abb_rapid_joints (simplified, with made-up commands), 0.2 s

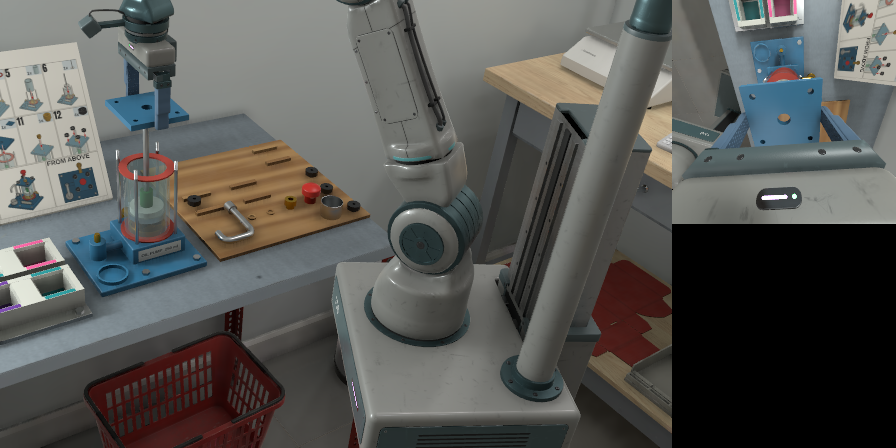R joints 33 21 0 91 0 69 -62, 483 -281 1131, 0 0 -100, 47 -88 0, 100. Torso joints 555. Base. Camera 406 967 1750, -17 -82 -55, -99 13 12
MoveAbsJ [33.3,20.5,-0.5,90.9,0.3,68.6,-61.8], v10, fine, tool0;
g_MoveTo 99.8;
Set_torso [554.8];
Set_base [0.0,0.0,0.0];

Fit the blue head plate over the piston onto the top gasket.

MoveAbsJ [33.3,20.9,-0.5,92.0,0.4,67.1,-61.8], v60, fine, tool0;
g_MoveTo 88.0;
